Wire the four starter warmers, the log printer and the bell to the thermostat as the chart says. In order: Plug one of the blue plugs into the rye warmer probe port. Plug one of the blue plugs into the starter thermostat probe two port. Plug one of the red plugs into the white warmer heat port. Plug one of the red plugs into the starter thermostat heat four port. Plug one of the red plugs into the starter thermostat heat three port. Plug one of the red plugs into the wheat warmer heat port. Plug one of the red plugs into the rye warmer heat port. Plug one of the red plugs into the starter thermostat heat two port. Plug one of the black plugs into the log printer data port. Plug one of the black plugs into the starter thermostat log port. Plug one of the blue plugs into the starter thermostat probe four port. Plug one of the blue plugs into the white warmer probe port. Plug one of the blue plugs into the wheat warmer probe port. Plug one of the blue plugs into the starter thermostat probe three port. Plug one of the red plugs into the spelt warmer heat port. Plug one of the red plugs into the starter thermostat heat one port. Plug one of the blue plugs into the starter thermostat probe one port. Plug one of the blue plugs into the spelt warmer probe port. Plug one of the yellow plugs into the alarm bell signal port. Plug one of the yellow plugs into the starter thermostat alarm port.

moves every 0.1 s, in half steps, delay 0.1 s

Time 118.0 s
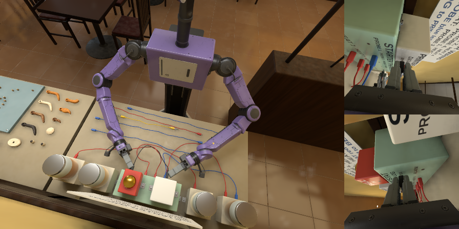C562 R457723291554500416500600500012e403695413 L506706280415500447500400500012e617689360

hold
hold
R497498486498506499500 L495500485499496502500
R496500481498508499500 L493500481499494502500
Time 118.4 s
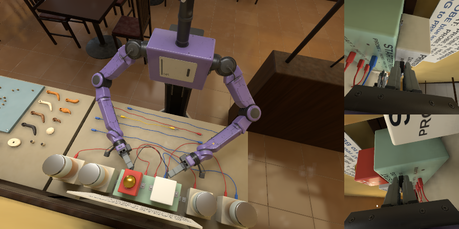C562 R457723291554501416500600501012e402694412 L506706280415501447500400500012e617688360

R496500476498508499500e511510490 L492500476500492500500
R497500472498508499500e510504485 L491500473500492500500
R495500471e508500484 L493500471
R496500473
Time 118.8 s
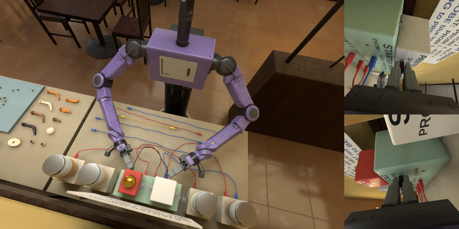C562 R457723290551500414500600500012e403695411 L505706279416501445499400500012e615690360

R498500489500498500500 L497500486499500502500
R498500496500496500500 L501500496500502500500
R497500501 L503500499499504502500
R499500504e492490502 L503500502
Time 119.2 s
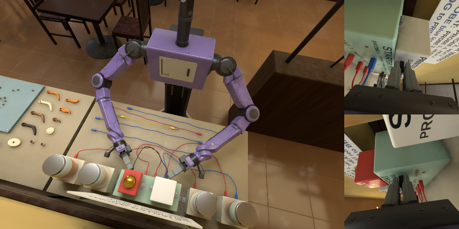C562 R457723289553500415500600500012e403694410 L505706279416500446500400500012e615690360

R499500504500500500500e494494501 L502500504
Re496494499
hold
hold
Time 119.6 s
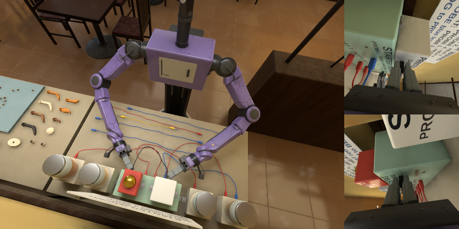C562 R457723289553500415500600500012e402692410 L505706279415500447500400500012e616689360

hold
R499500504500500500510 L502500504501500498510
R499500504500500500509 L502500504501500498509
hold
hold
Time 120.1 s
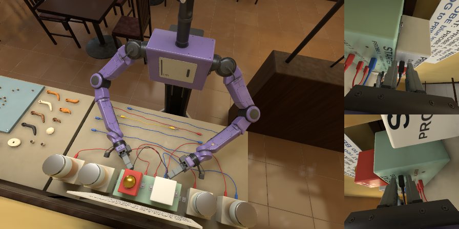C562 R457724290553500415500600500021e402692410 L505706279415500447500400500021e616689360

R493500510 L510500507
R481500528 L530500517
R476498537503500502500 L537500524502500497500
R482496531512498508500 L530498520507496490500
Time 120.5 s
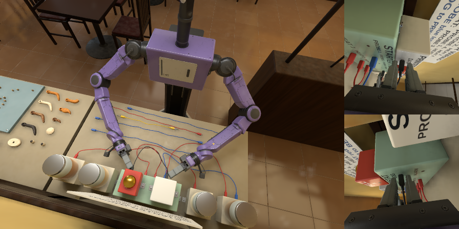C562 R456724291553500415500600500021e401692412 L507706280415501447499400500021e618689361

R492494519523498513500 L511496512512490482500
R496494507534496517500 L498496503519484474500
R492494509539500521500 L496498502522478469500e470572538
R484494518541506522500 L501496503525472466500e467558524
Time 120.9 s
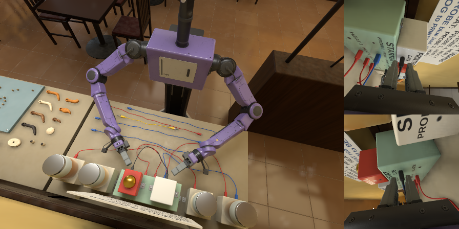C562 R454723295554511416495599510021e396685414 L510706282418510444492401494021e621691365

R474496533540514524500 L510496507523468465500e475528505
R463496545537522524500 L518494512523466465500e488498485
R455498554535528527500 L528498519520466465500e502474475
R445500562533530526500 L539504528522468467500e514458471
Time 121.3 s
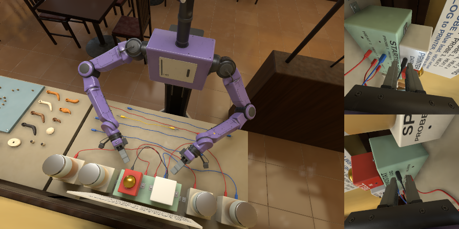C562 R451722299546536419484593532021e391673415 L511705284431533435475405479021e616697367

R440500566532532528500 L550512537521468464500e520448473
R436500568530532527500 L560518547523468465500e525442476
R435502570532532528500 L567524551523468465500e522448481
R433506569533530526500 L571530552523468465500e516464487
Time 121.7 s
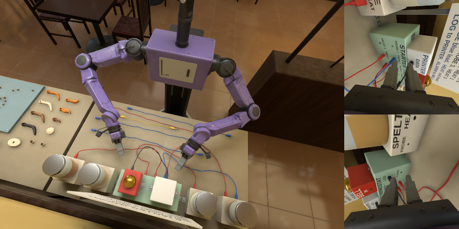C562 R441722310525556421478583551021e387668423 L518706289452552429463415463021e619690363

R432508568533530526500 L573534553524470463500e507482493
R433510566533532526500 L571538552524470463500e499496494
R433510566532532528500 L573538550524470463500e493502496
R433512566533532526500 L573540550526468464500e493506496
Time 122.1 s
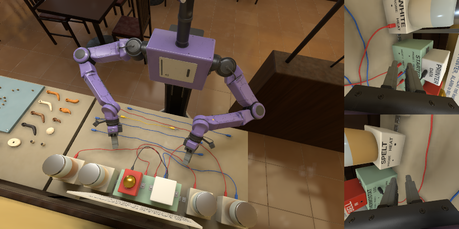C562 R430723321503571430477569569021e386664429 L529711297475567430456428446021e622686362

R433512566533532526500 L573542550526468464500e489508495
R433516566533532526500 L571544549526468464500e487510494
R434518564532532528500 L569546548524470463500e484514495
R432520563532532528500 L569548548524470463500e483514496
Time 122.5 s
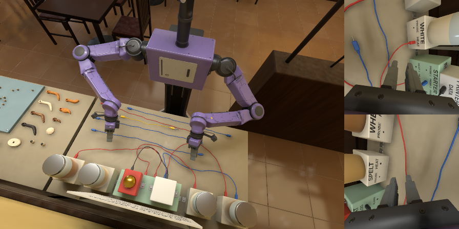C562 R420725331480581445482553583021e385662430 L541717305501578438455445430021e620687362

R431520562532532528500 L568552549524470463500
R432522560533532526500 L566554548526468464500e486500488
R433526559533532526500 L556558549525468466500e483484475
R435528555533532526500 L544562546525468466500e472470458
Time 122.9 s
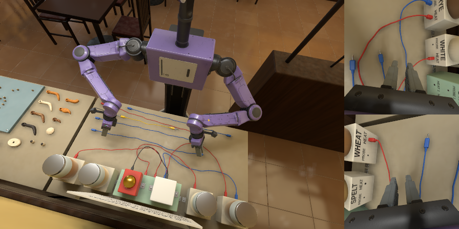C562 R409728342460584464491535593021e385662430 L552725312526582450459463417021e618688361

R439530549533532526500 L520562539526468464500e450458438
R446530539533532526500 L492554526526468464500e417444419
R455530528533532526500 L469540511526468464500e390430409
R462528518531532525500 L460524500523468465500e374426415
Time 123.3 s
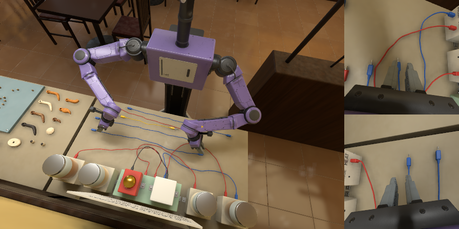C562 R399732350443582488504517598021e386665425 L556734319549581467469481407021e611683353

R472524510528528523500 L466512494520472470500e381432434
R481518504523522520500 L476504494515478477500
R490512501515514514500 L486500496510484485500
hold
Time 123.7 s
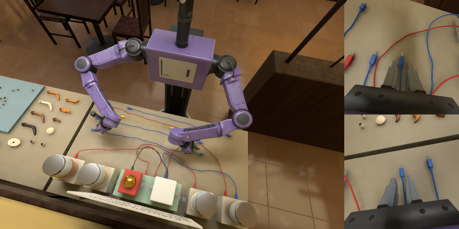C562 R393737353433574510518503598021e389669416 L551738318567573485482497402021e592672341

hold
L499500502
hold
hold
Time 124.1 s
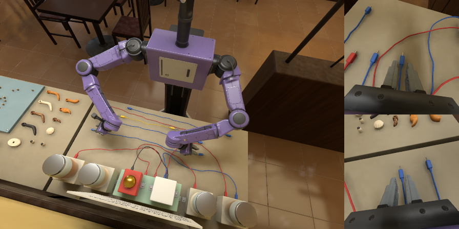C562 R393737353431571515521500598021e390670413 L550738318570571490486500401021e588670340

R482510502501502498500 L517510497500498500500e509498501
R463520505 L532520492502496501500e518498502
R454532508502502501500 L542532491502494501500e519500503
R460540507 L536538492e518504505
R472538506 L527536496e509506504
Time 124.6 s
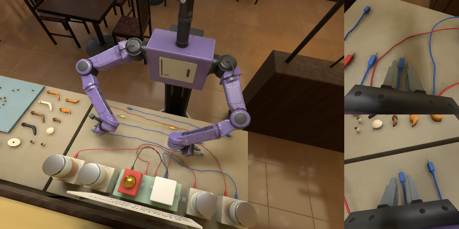C562 R388740353431571516523500597021e390671414 L553740317570571492488500401021e591670340

R482530502500500500500 L517530499500498500500e503506502
R492518502
hold
L500502500
